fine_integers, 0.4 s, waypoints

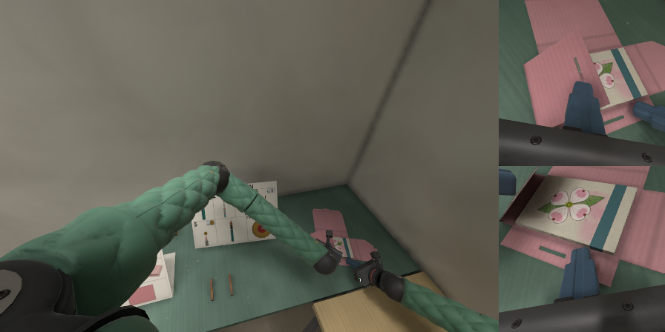R 662 -274 16, 57 53 -63, 68 -73 0, 0. L 680 -170 69, 74 -21 -64, -28 -96 0, 0. Base. Camera 142 22 910, 73 26 -64, 33 -95 -1
66202,-27397,1623,-24014,-9389,-11509,0,67962,-17012,6894,27149,-3891,12751,0,0,0,0

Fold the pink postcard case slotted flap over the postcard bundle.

66015,-27319,621,-24189,-9424,-11274,0,68082,-17859,5067,27123,-3909,12737,0,-1,0,-6
